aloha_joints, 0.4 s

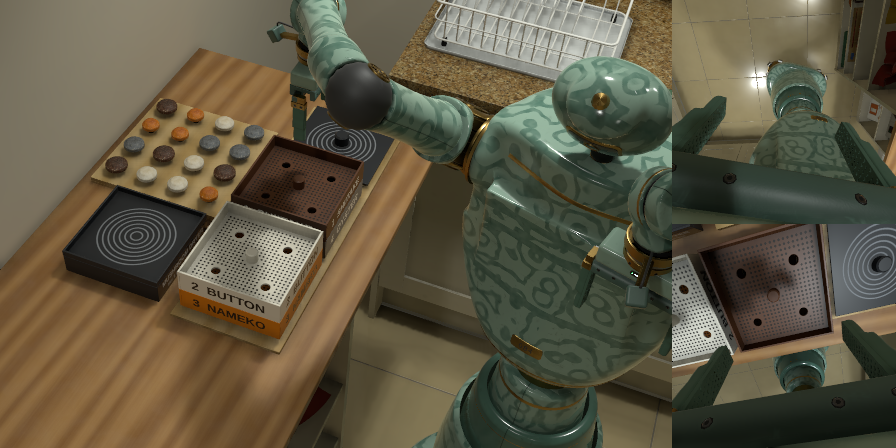R joints 135 2 72 131 -102 -91 -34, 122 -499 251, 0 -1 -100, -96 -27 0, 110. L joints 138 41 -81 114 -97 137 -149, 309 162 377, 0 0 -100, 0 -100 0, 110. Torso joints 332. Base. Camera 1183 330 1327, -57 -41 -71, -62 78 5
[2.413, 0.723, -1.416, 1.993, -1.685, 2.383, -2.598, 1.00, 2.354, 0.029, 1.255, 2.294, -1.775, -1.584, -0.586, 1.00, 0.332, 0.000, 0.000, 0.000]

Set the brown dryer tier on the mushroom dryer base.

[2.412, 0.723, -1.416, 1.992, -1.685, 2.383, -2.598, 1.00, 2.311, 0.069, 1.350, 2.326, -1.703, -1.511, -0.651, 0.41, 0.332, 0.000, 0.000, 0.001]
